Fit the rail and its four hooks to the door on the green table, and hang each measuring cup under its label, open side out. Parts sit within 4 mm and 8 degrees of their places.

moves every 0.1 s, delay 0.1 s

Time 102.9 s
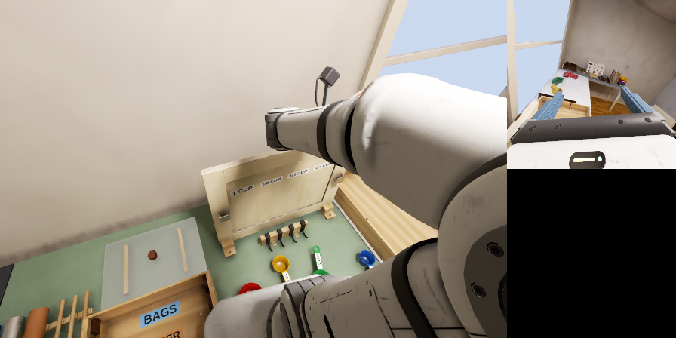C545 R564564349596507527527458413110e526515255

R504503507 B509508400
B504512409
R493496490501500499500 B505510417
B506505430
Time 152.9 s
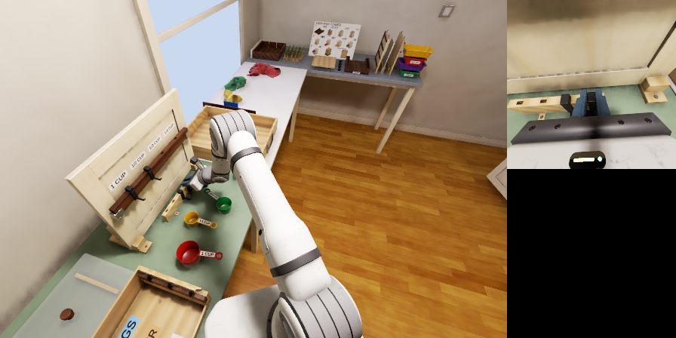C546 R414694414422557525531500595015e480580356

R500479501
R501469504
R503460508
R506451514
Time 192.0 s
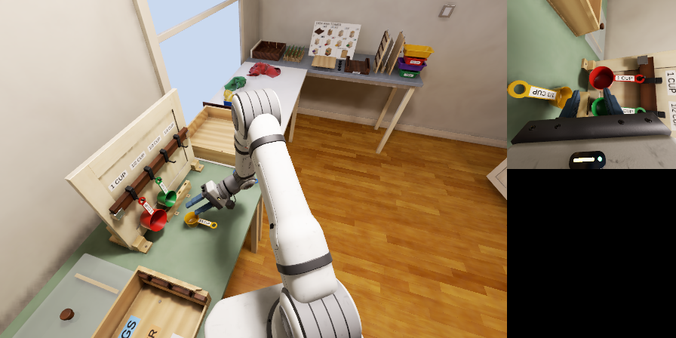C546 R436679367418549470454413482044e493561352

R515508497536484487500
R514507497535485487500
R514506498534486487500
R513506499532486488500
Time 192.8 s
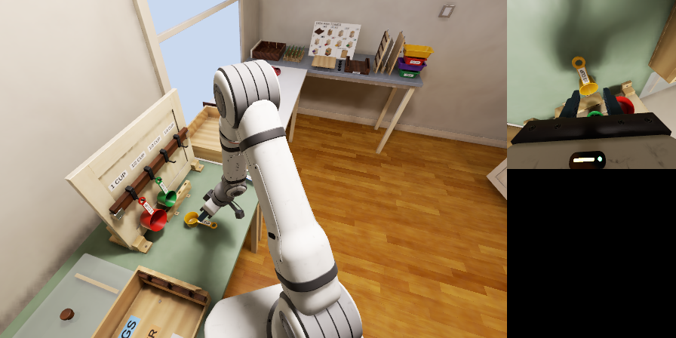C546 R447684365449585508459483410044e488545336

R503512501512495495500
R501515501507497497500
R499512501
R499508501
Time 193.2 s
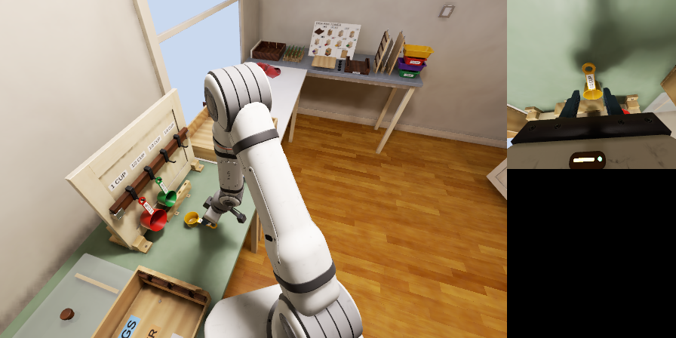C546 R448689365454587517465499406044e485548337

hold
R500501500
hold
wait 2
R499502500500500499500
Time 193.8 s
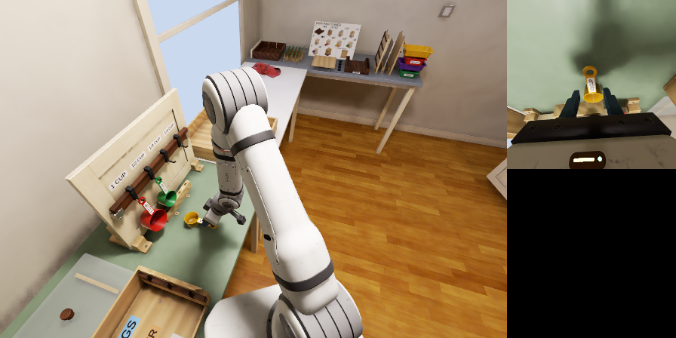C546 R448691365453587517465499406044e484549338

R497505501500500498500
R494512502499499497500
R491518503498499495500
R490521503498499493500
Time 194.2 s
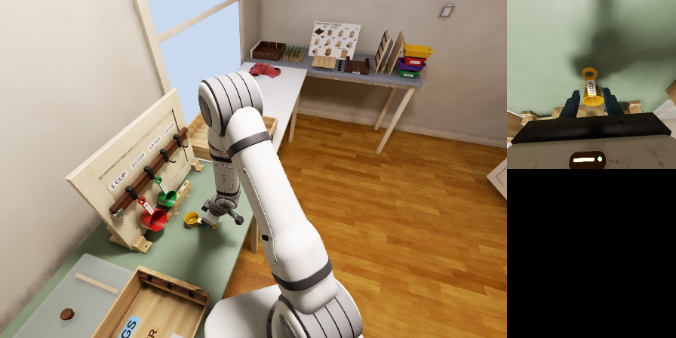C546 R446696366458589515466500406044e480552339

R490520503498499493500
R493514502
R496507502500500498500
R499503500
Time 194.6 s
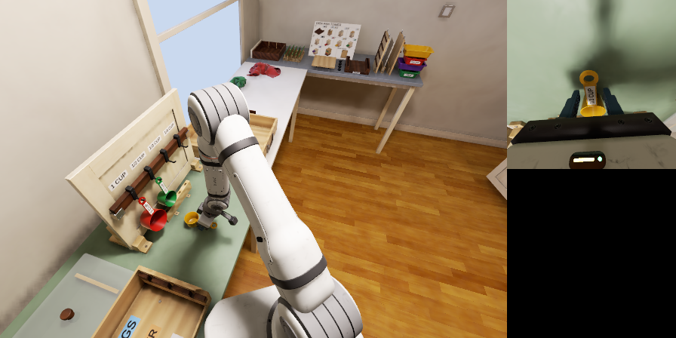C546 R443702367463592513467500406044e476557340

hold
hold
R500499500500500500471
hold
hold
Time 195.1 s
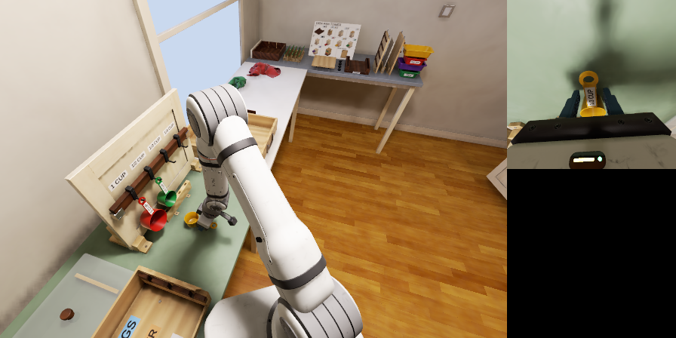C546 R442702367464592513467501406044e475557340

hold
hold
hold
hold
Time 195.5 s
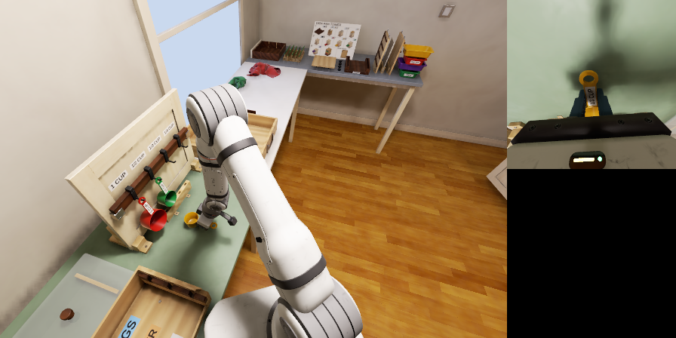C546 R442702367464592513467500406019e475557340

hold
R500500500500500500494
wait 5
R500498500
R500495500
R500488499499501500500
R500481500498502501500
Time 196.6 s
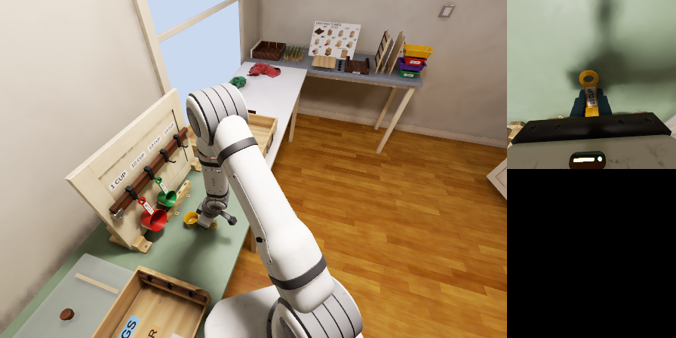C546 R442701367464592513466500406019e476555339

R499478502496506501500
R499480504493510502500
R498485506490515503500
R497490507488519504500
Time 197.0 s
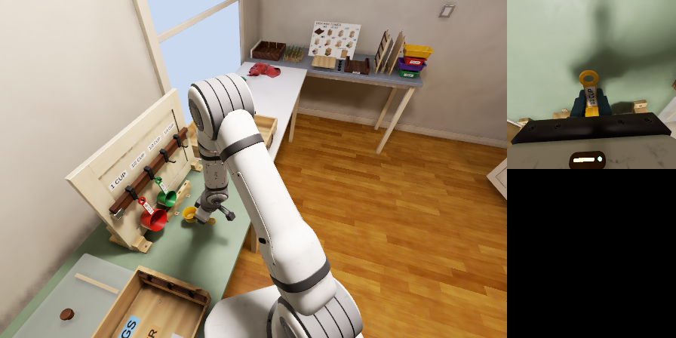C546 R442692368463592511456493410019e480550336

R496491509486523505500
R496490510484525506500
R496488512482528506500
R495487513480531506500
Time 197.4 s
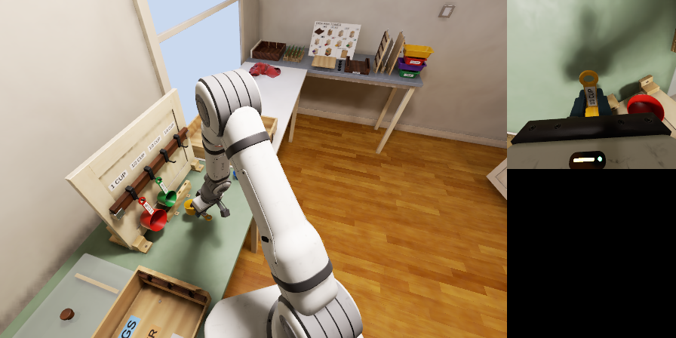C546 R440688372459591505431472434019e483549337

R494486515478535507500
R494485517476539508500
R493483518474542509500
R492482519473543509500
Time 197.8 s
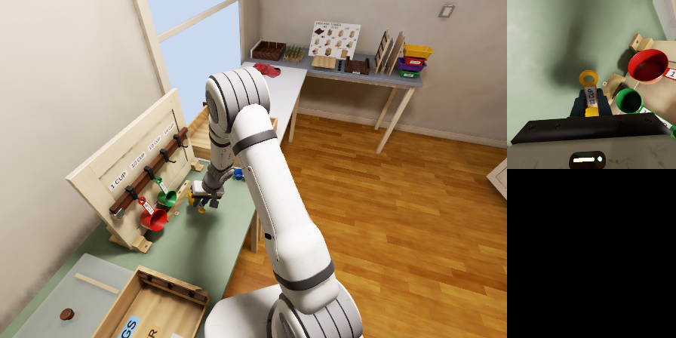C546 R438682379450587500414450489019e487549339

R492482520473543509500
R493482521473544509500
R493481522473544509500
R493481522473544509500
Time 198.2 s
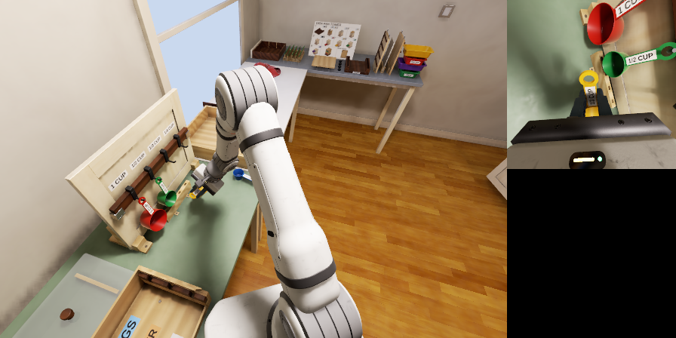C546 R434675387439579503438450560019e490549340

R493482523473544509500
R493482523473544509500
R492483522475541509500
R490485520478536508500
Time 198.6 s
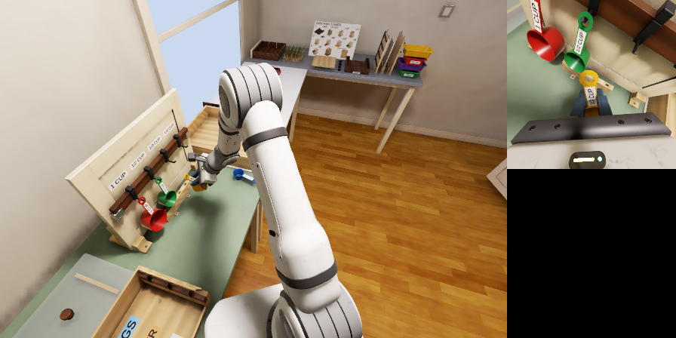C546 R431667397434574514496478598019e491547339

R487490516484526506500
R485494512490516503500
R488497507495508501500
R492498503
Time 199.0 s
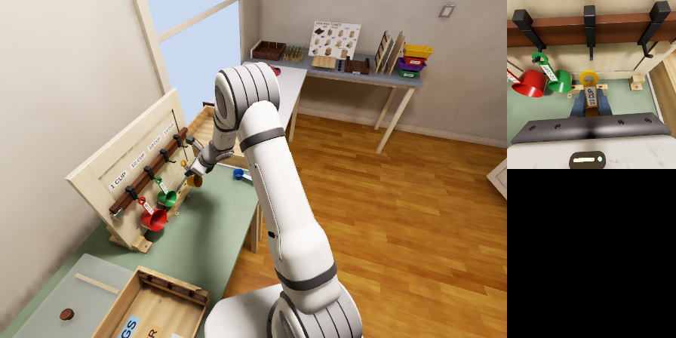C546 R426663403435573521530500595019e488547339

hold
hold
R500500500
hold
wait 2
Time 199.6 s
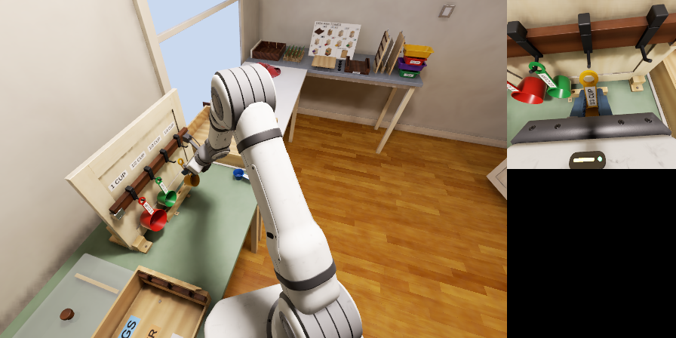C546 R425663404435573521531500595019e488548339

R499500500
R497500501
R493501503
R490502504500500501500
R488504504
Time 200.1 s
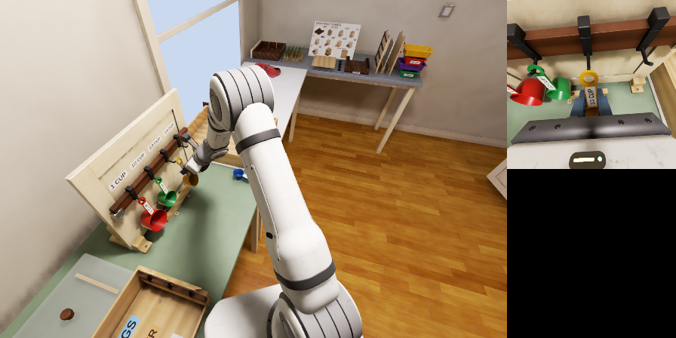C546 R422664405434572521531500595019e486549339

R488504504501500502500
R489504503501500503500
R490505502502500505500
R491504502502500507500
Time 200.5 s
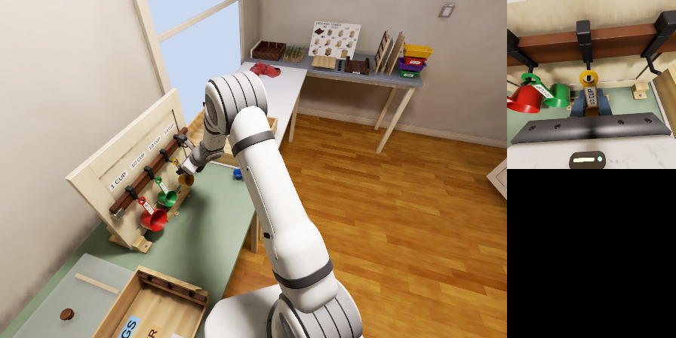C546 R417666406431569522531500595019e484553341

R491503503503501509500
R491501503503502510500
R491501503504502510500
R492501503504502509500
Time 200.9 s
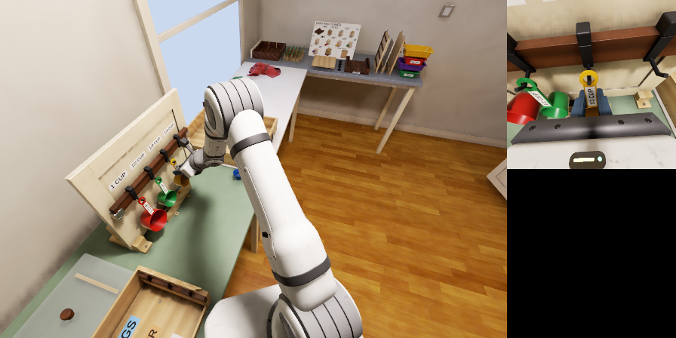C546 R413667408423558527533500594019e483556344

R495502503503502507500
R498502502501501504500
R500503501
R500503500500500501500
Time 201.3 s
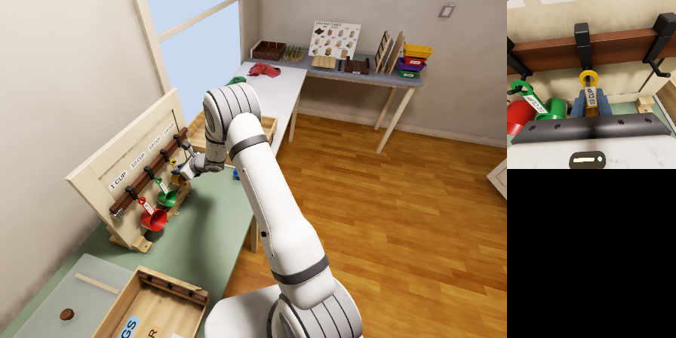C546 R412668409420552529534500594019e482559346

hold
hold
hold
R500501499
R501501499
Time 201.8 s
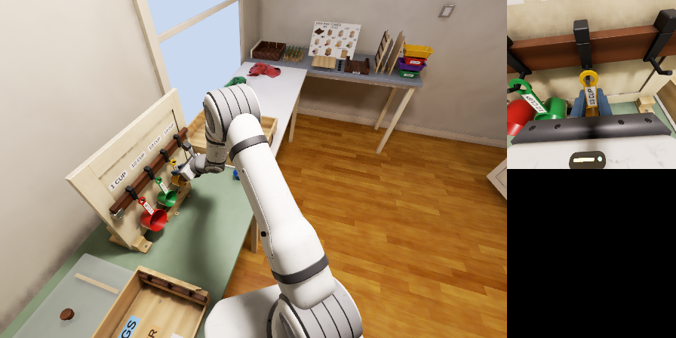C546 R412668409420552529534500594019e482560346

hold
R500501500500500499525
hold
hold
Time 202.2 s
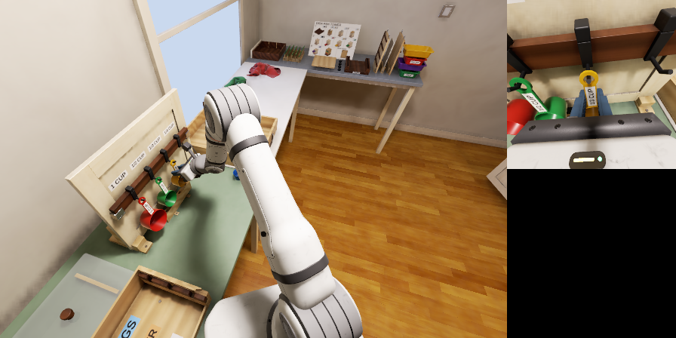C546 R412669408420552529534500594026e482560346

hold
hold
hold
R501499500
R502498500
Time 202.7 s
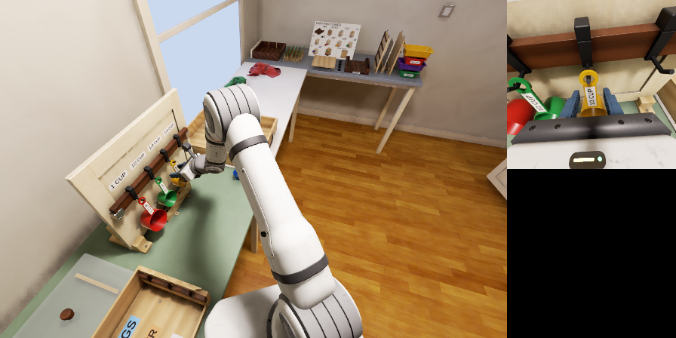C546 R412669408420552529534500594044e482560346

R505497498
R514494495
R523492493501499500500
R532493493505494498500
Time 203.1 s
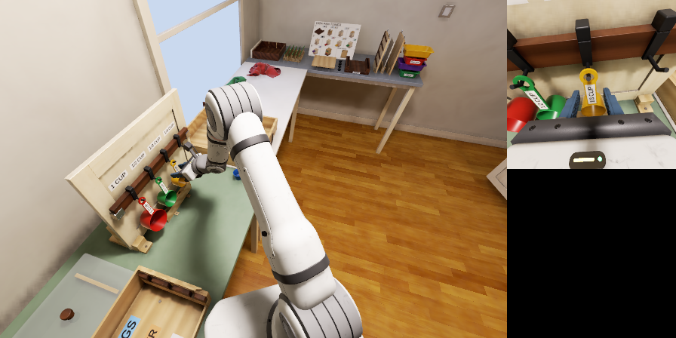C546 R416667407420552529534500594044e485556345

R537498494509488496500
R538503498516479492500
R536507503522471489500
R535510506525465488500
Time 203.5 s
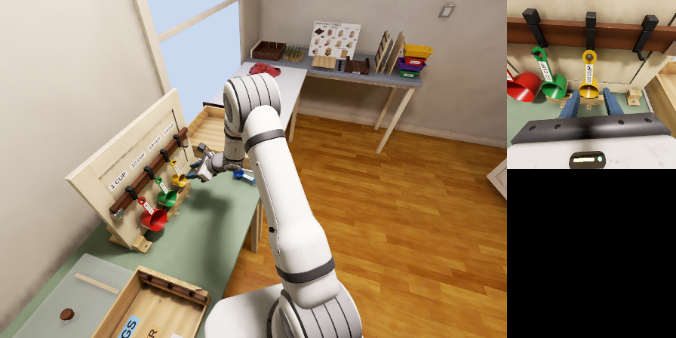C546 R431667405419555521511480597044e495555348

R535511508526463487500
R537512509527463486500
R537512510528463486500
R537512510528463486500
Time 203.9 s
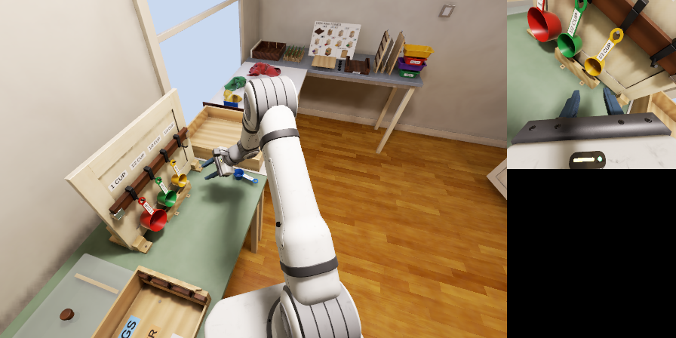C546 R446672409425566501456449574044e503559353

R537512511528463486500
R538512512528463486500
R538512513527463486500
R537511513527463486500
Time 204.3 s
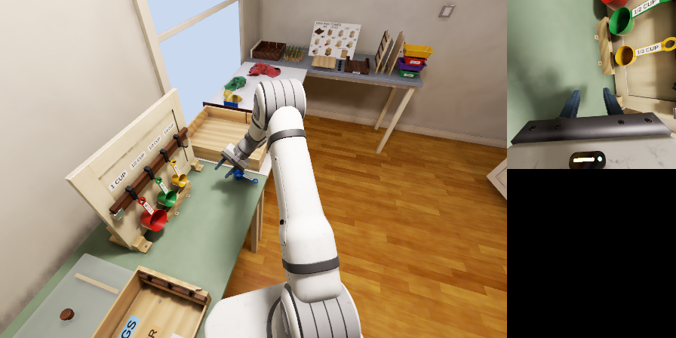C546 R462677414442581495419443514044e507561355

R537511514528463486500
R537510515528463486500
R536510515528463487500
R533511515526466488500
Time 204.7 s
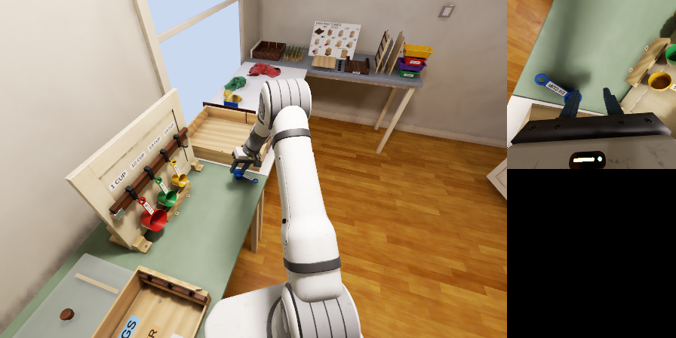C546 R478681420461592503420468449044e510560354

R529513513523470488500
R520516510516478491500
R510518506510486494500
R504514504
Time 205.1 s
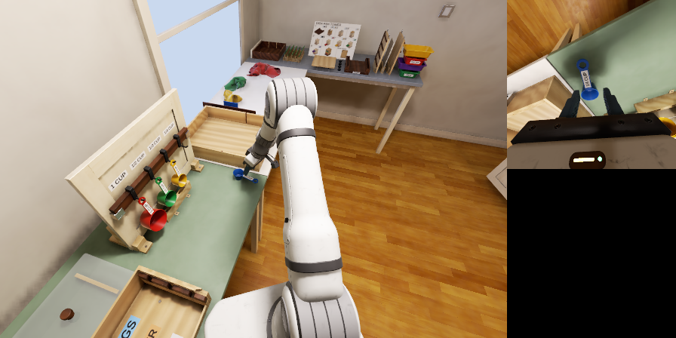C546 R489687425470594517444497417044e512561356

R501508501502498499500
R500503500
hold
hold
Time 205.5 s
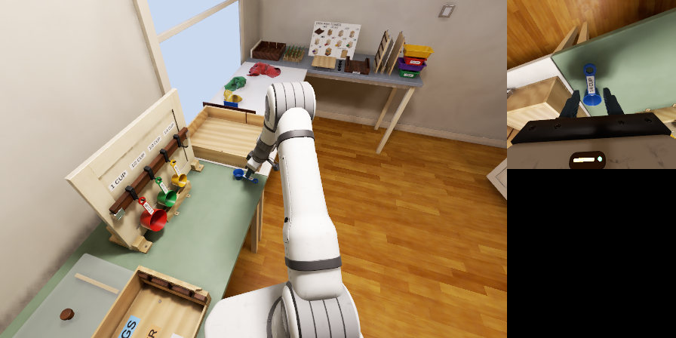C546 R489691426471594518447501415044e512563357

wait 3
R499501500
R499503501
R497509502499501500500
R496514503
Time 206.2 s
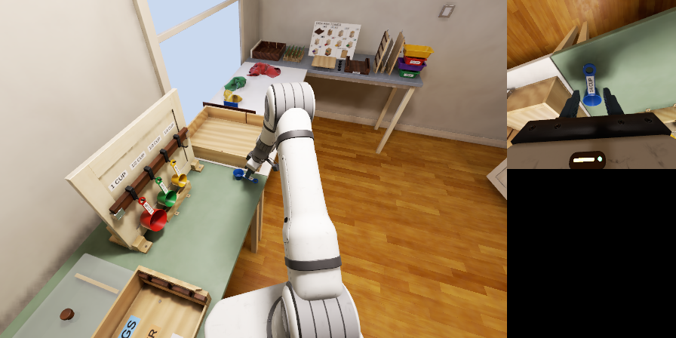C546 R489691426471594518447501415044e511564358

R495518503
R494519504500501500500
R494518503
R495516503
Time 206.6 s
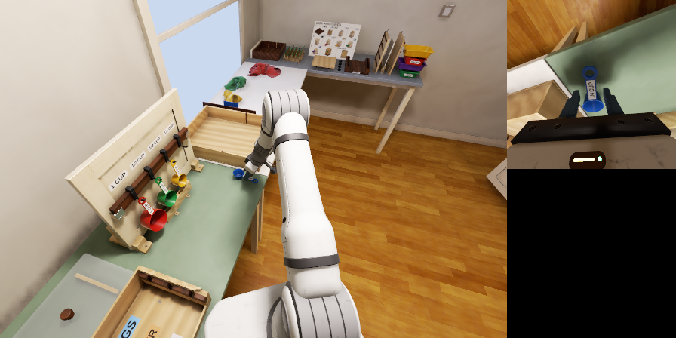C546 R486699428472594518446500416044e509571361

R497511502
R499505501500501501500
R500501501
hold
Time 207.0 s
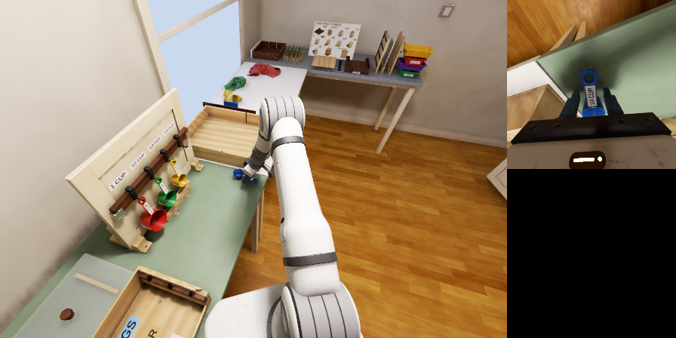C546 R485703429471594518445499416044e509574362

R500500500
R500500500501500500471
hold
R500499500500500500500
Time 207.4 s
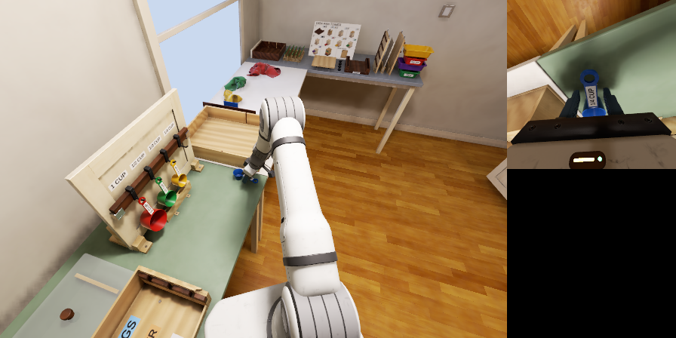C546 R485703429471594519445500416037e509574362

hold
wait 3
R500500500500500500494
hold
hold
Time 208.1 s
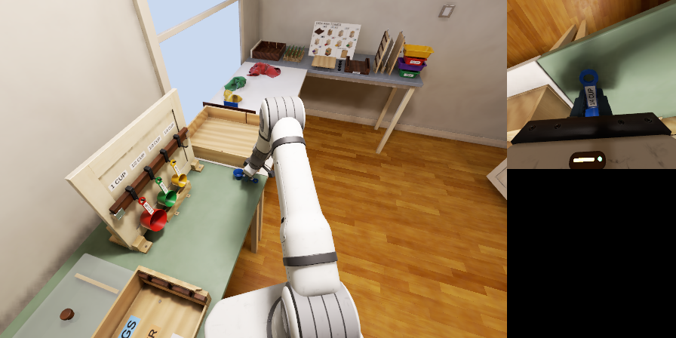C546 R485703429471594518445500416019e509574362

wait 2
R500498499
R500495498
R499488499501498499500
R498481499502495497500
R496477499505488492500
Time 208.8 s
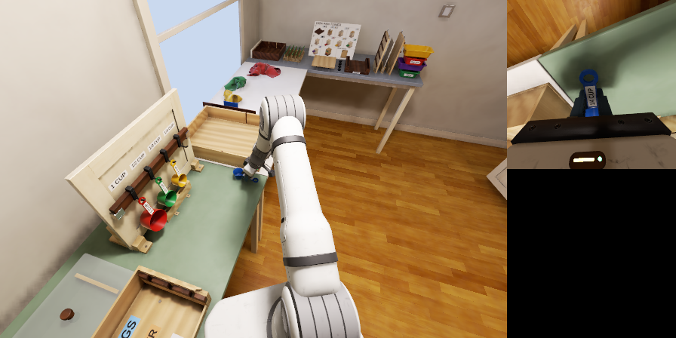C546 R485700428472594519447501415019e508570360

R493478499509480488500
R488481500513471484500
R485485501516465481500
R482485502518461480500
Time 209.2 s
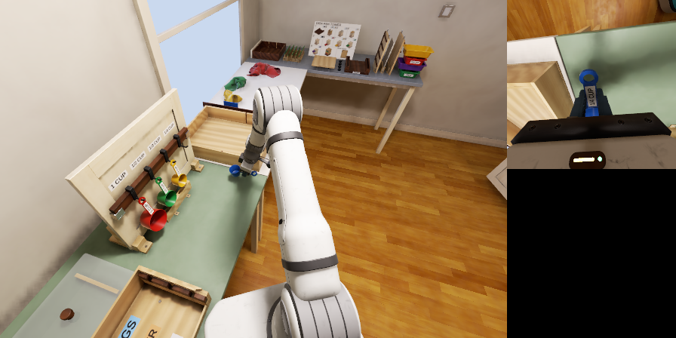C546 R481691428483595525480522404019e502563355

R481485502518459481500
R480484501518459482500
R479484502517460484500
R481487501514466488500
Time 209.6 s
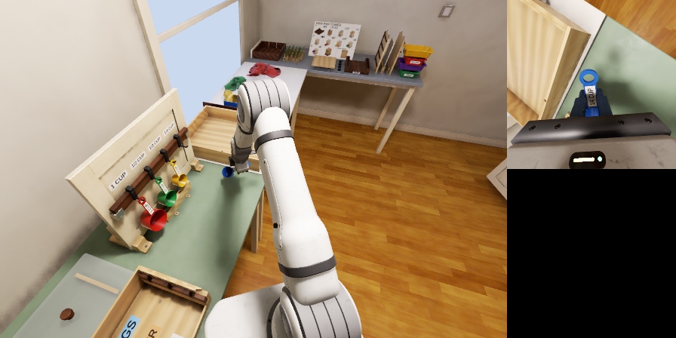C546 R473685429488590542544543421019e495557350

R485490501511474492500
R488491501509478494500
R486491500510476493500
R481488500512468492500
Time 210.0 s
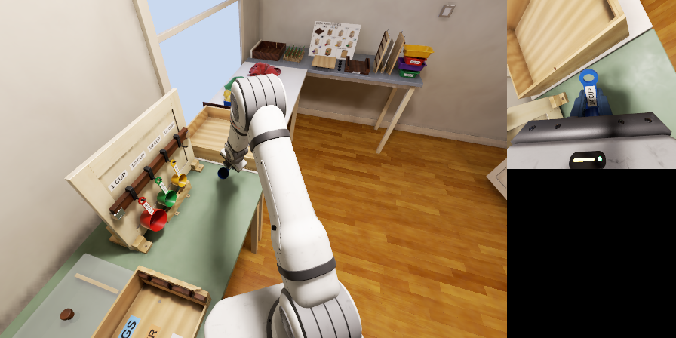C546 R466680430481584551575545452019e494555348

R476485499515461491500
R474483498516458491500
R473483498517458492500
R473483497517458493500
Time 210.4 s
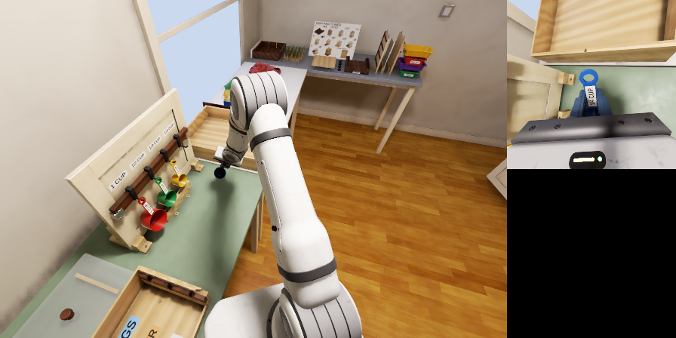C546 R456674429463577552592538511019e495553347

R473484496516458494500
R474484496516458494500
R475485495516458493500
R475487495515461493500
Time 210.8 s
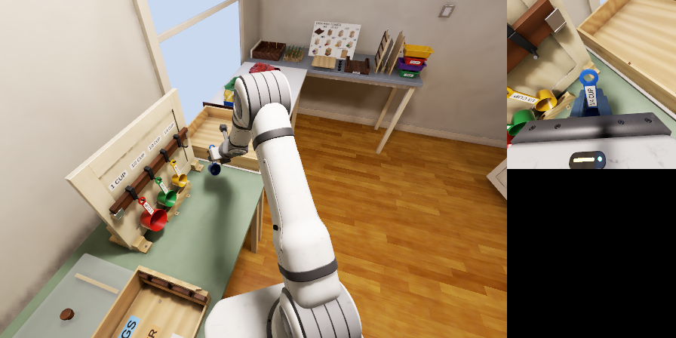C546 R445667428440570540569519570019e497554348

R476489496513467494500
R478492499509477496500
R481495502505486498500
R487498502502494499500
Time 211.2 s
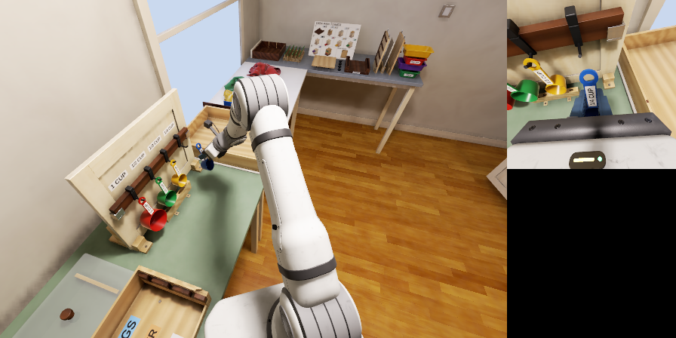C546 R435663427432570524534502594019e495557349

R492500502501498500500
hold
hold
hold
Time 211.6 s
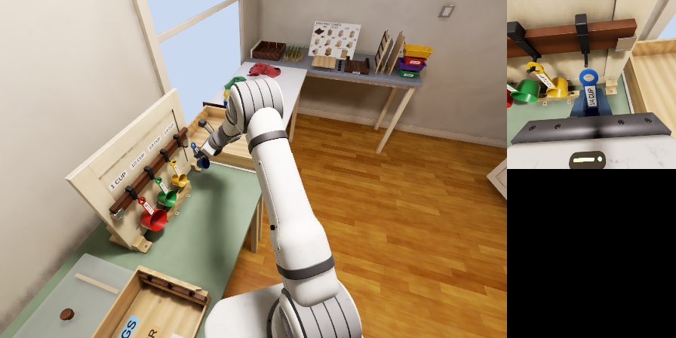C546 R432663427431569522531500595019e494558350

hold
R500499500
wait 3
R499500500
R497500500
R493501500
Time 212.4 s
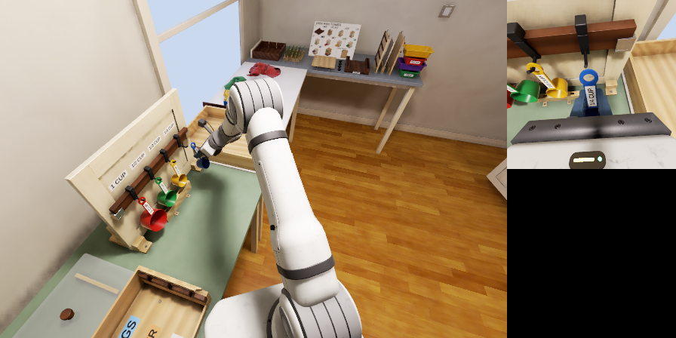C546 R431663427431569522531500595019e493558350

R489502501500500501500
R487503502501500502500
R488504502501500503500
R489504502501500504500
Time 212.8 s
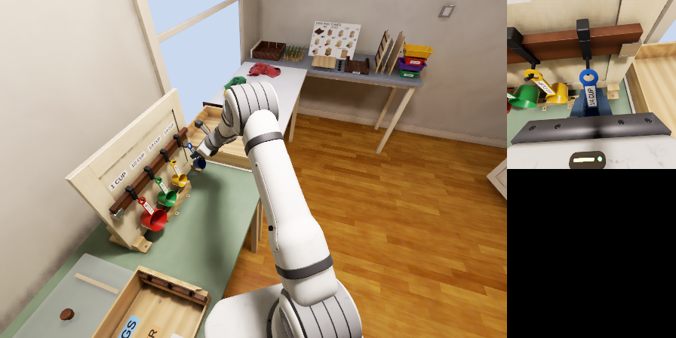C546 R426664428430568523531500595019e491561351

R490504503502500505500
R491504503502501507500
R491503503503501509500
R490502502504501510500
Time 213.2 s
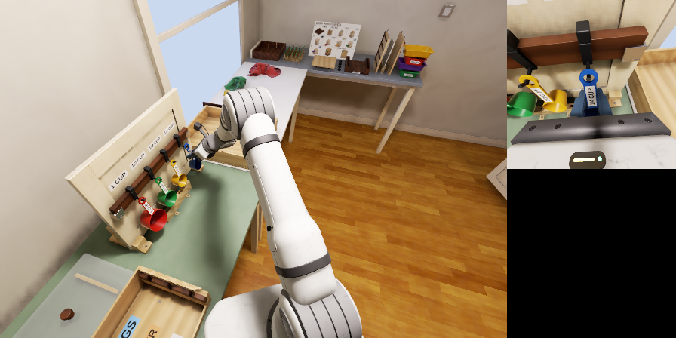C546 R422666429424559525532500595019e490565353

R490502502504502511500
R492501502503502510500
R495502502503501508500
R498502502
